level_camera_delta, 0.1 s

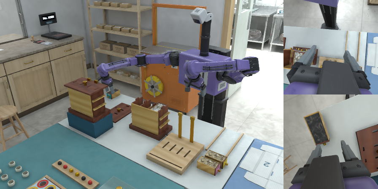R -289 927 1957, 17 98 13, 69 -2 -72, 66. L 296 675 1399, 23 85 47, 75 16 -64, 94. Base. Camera 1009, -1 44 90, 100 3 0

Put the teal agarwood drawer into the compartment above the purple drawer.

R479500519501485503500 L495502510500475498500 B500500500
